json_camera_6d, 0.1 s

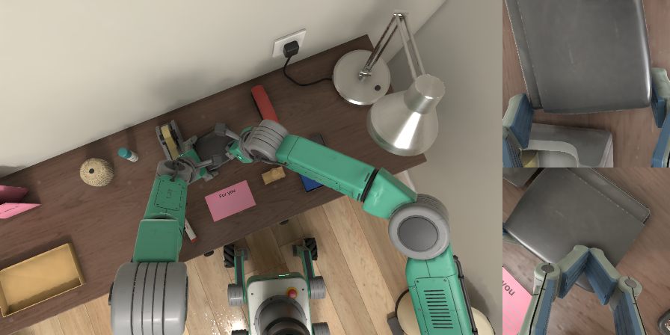R -54 -53 971, -42 1 91, 55 -79 27, 0. L -134 -31 1007, 21 -28 94, 50 85 14, 95. Base. Camera 1022, 0 -12 -99
{"right": {"position": [-0.054, -0.053, 0.971], "rotation": [-0.719, -0.613, -0.328, 0.553, -0.790, 0.267], "gripper": 0.000}, "left": {"position": [-0.134, -0.031, 1.007], "rotation": [0.838, -0.441, -0.322, 0.502, 0.854, 0.137], "gripper": 0.095}, "base": [0.000, 0.000, 0.000]}

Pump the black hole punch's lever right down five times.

{"right": {"position": [-0.055, -0.055, 0.974], "rotation": [-0.722, -0.614, -0.320, 0.553, -0.789, 0.268], "gripper": 0.000}, "left": {"position": [-0.133, -0.031, 1.008], "rotation": [0.840, -0.438, -0.321, 0.499, 0.856, 0.135], "gripper": 0.070}, "base": [0.000, 0.000, 0.000]}
